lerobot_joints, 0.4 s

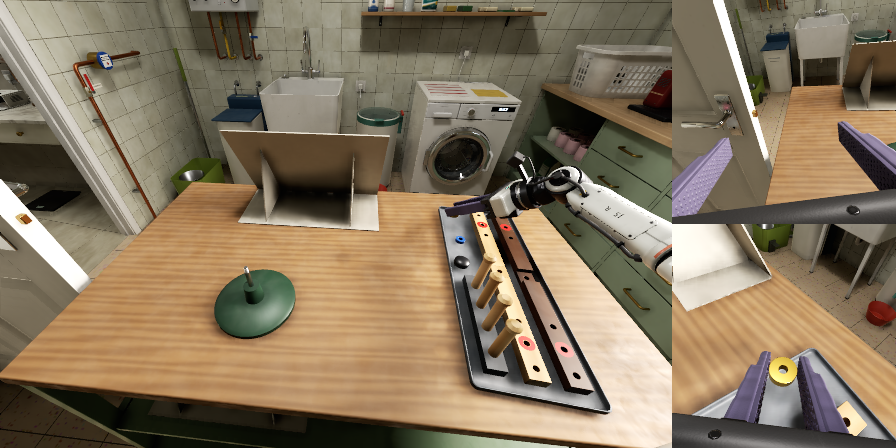R joints 42 63 -36 60 -77 49 -48, 634 -525 63, 71 28 -65, 37 -93 1, 33. L joints -7 61 51 134 -103 77 14, 450 397 331, 89 -16 -42, -17 -98 0, 128. Torso joints 342. Base. Camera 152 -26 502, 74 -23 -63, -30 -95 0
{"right_j1.pos": 42.3, "right_j2.pos": 63.5, "right_j3.pos": -36.0, "right_j4.pos": 60.1, "right_j5.pos": -77.1, "right_j6.pos": 49.5, "right_j7.pos": -48.1, "right_grip.pos": 26, "left_j1.pos": -7.1, "left_j2.pos": 61.0, "left_j3.pos": 51.3, "left_j4.pos": 133.8, "left_j5.pos": -103.4, "left_j6.pos": 77.2, "left_j7.pos": 13.8, "left_grip.pos": 100, "t1.pos": 342.1, "forward.pos": 0.0, "left.pos": 0.0, "turn_left.pos": 0.0}

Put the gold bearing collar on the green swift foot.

{"right_j1.pos": 42.8, "right_j2.pos": 70.0, "right_j3.pos": -38.4, "right_j4.pos": 81.4, "right_j5.pos": -83.5, "right_j6.pos": 48.0, "right_j7.pos": -29.6, "right_grip.pos": 0, "left_j1.pos": -7.2, "left_j2.pos": 61.0, "left_j3.pos": 51.3, "left_j4.pos": 133.8, "left_j5.pos": -103.4, "left_j6.pos": 77.2, "left_j7.pos": 13.8, "left_grip.pos": 100, "t1.pos": 342.1, "forward.pos": 0.0, "left.pos": 0.0, "turn_left.pos": 0.0}
